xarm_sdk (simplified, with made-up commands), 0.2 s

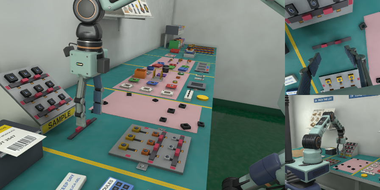R 639 207 51, 0 1 -100, 1 -100 -1, 78. Base. Camera 330 708 330, 28 -90 -34, -94 -32 8
arm.set_servo_cartesian([638.7, 207.5, 51.4, -179.5, -0.1, 0.8])
arm.set_gripper_position(478)
base.move(0.0, 0.0, 0.0)

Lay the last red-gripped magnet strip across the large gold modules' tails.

arm.set_servo_cartesian([657.4, 207.7, 43.0, -179.4, -0.6, 0.9])
base.move(-0.1, -0.1, 0.0)
